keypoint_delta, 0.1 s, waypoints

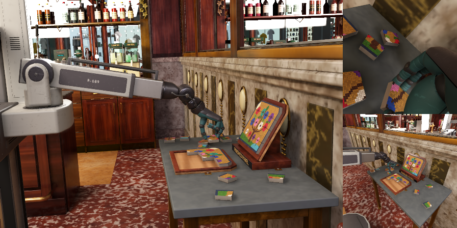R 163 357 1544, 3 100 4, 98 -4 21, 36, tips 15 17 122, 24 68 123, 6 69 123, -8 28 66, -16 30 57. Base. Camera 410, -1 16 99, 100 4 0

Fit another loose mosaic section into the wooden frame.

R479501459498493541466504489t502519495i499490498m500491497r500500498l501500501 B500499500
